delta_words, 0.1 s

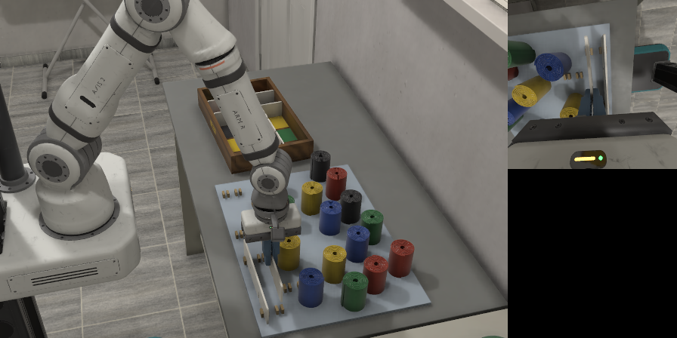R 24 933 934, 0 100 0, -98 0 -21, 3. Base. Camera 1804, -1 60 80, 100 1 0

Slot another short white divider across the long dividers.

R left 3 up 28 away 42 cw 6 close 3
